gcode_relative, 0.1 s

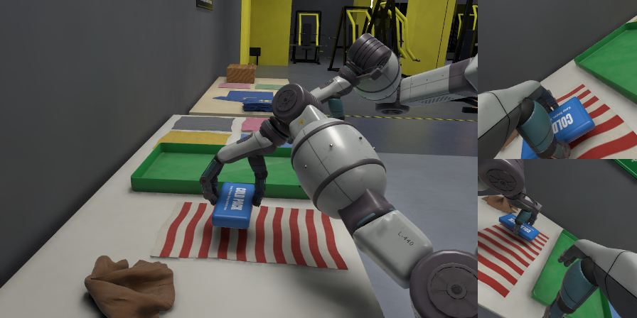R 561 -229 174, 0 0 -100, 100 1 0, 119, tips 21 -14 152, 30 130 154, 6 130 155. L 764 -15 85, 5 0 -100, -100 2 -5, 75, tips 21 -9 153, 30 -104 154, 6 -104 154. Base. Camera 701 849 465, 6 -95 -32, -100 -7 2

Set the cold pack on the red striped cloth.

T2 G91 G1 X-15.2 Y-0.1 Z-3.4 A0.0 B0.0 C0.0 S59.9
